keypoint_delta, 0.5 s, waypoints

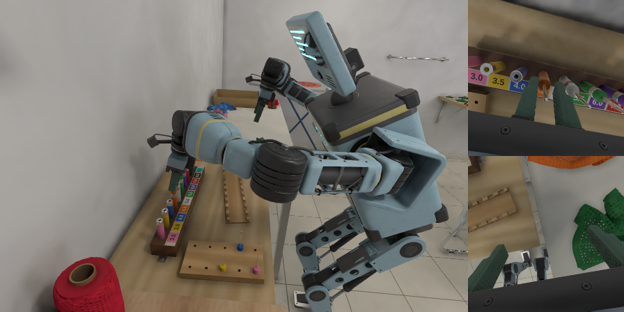R 114 340 1085, -26 97 2, 7 0 100, 110. L -167 437 656, -26 97 1, 7 1 100, 21. Base. Camera 567, 2 45 89, 100 -4 0

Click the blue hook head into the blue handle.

R500500500 L579497469487500468524500474 B500500500
